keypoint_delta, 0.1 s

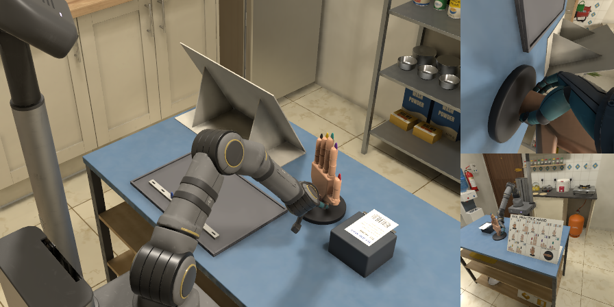R 234 1078 1250, 68 65 35, -46 0 89, 49, tips 14 6 104, 19 67 105, 5 68 105. Base. Camera 1111, 0 59 80, 100 0 0

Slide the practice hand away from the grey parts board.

R508502507493499513507500486t498524497i500495500m499486497 B500500500
